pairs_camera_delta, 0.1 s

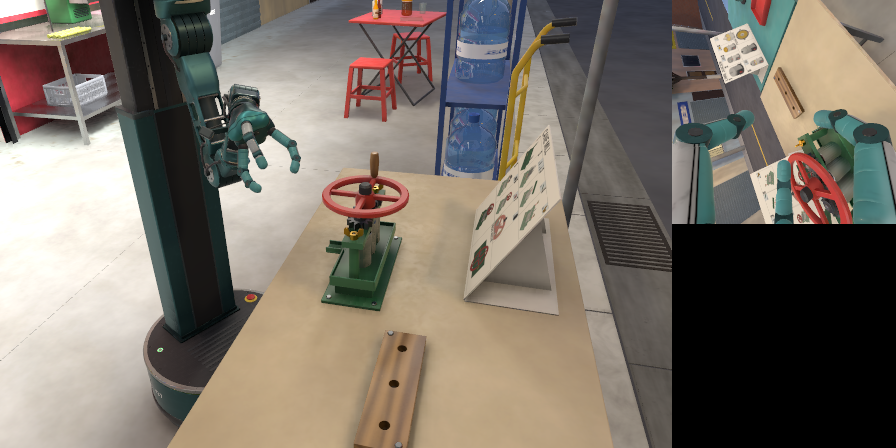R -129 -103 1057, 41 84 -35, 22 28 93, 79, tips 0 -48 152, 42 24 152, -42 24 152. Base. Camera 719, -2 -87 -49

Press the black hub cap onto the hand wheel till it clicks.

position x=-14 y=+3 z=-6 rotation rx=+0.7 ry=+1.6 rz=+0.3 grip=+1 thumb thumb_x=+0 thumb_y=-1 thumb_z=+0 index index_x=+0 index_y=+1 index_z=+0 middle middle_x=+0 middle_y=+1 middle_z=+0 | base forward=+0 left=+0 turn_left=+0.0
